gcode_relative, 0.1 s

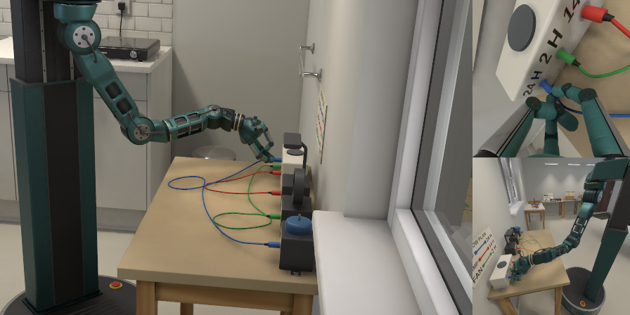R 325 567 808, 48 46 -75, -54 -52 -66, 17, tips 0 29 106, 9 5 149, -9 5 149. Base. Camera 1716 -825 1487, -71 62 -33, 65 76 5

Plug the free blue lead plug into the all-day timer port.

G91 G1 X-2.2 Y-2.2 Z-0.5 A0.0 B0.0 C0.0 S1.5
